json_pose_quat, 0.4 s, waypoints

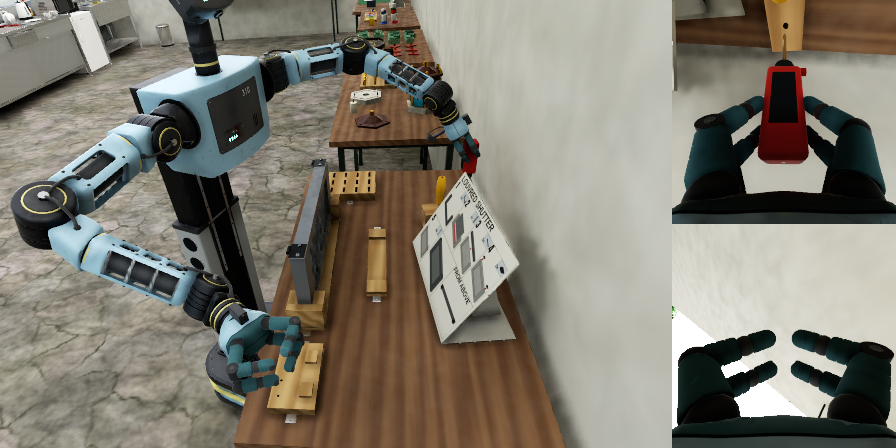R 572 -536 389, 94 -34 0, 34 94 0, 13, tips 19 -15 109, 19 15 109, -19 15 109, -19 -15 109. L 647 437 278, 48 20 -86, -39 92 -1, 36, tips 19 25 130, 19 -26 131, -19 -26 130, -19 26 130. Base. Camera 819 -797 892, -39 71 -59, 90 43 -8
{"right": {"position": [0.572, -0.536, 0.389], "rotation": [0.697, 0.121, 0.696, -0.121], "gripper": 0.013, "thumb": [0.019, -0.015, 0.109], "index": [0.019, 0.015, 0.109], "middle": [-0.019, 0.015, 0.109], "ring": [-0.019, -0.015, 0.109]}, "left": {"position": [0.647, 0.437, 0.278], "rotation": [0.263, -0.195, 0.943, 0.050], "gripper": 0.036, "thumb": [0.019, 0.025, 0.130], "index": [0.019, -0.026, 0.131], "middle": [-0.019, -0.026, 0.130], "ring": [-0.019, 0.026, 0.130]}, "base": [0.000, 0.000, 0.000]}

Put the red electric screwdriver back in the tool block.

{"right": {"position": [0.571, -0.537, 0.389], "rotation": [0.698, 0.121, 0.696, -0.121], "ring": [-0.019, -0.015, 0.108]}, "left": {"position": [0.645, 0.436, 0.273], "rotation": [0.264, -0.194, 0.943, 0.050], "gripper": 0.021, "thumb": [0.019, 0.005, 0.124], "index": [0.019, 0.008, 0.116], "middle": [-0.019, 0.007, 0.116], "ring": [-0.019, -0.008, 0.115]}}
